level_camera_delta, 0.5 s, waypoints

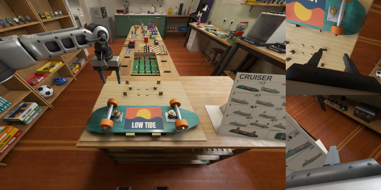R 816 343 172, 39 71 59, 84 0 -54, 0. L -159 296 395, 0 100 0, -100 0 1, 66. Base. Head 0 45. Camera 474, 0 71 70, 100 0 0

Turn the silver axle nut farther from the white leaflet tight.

R500499498500500500500 L500499498500500500500 B498500500 E499499
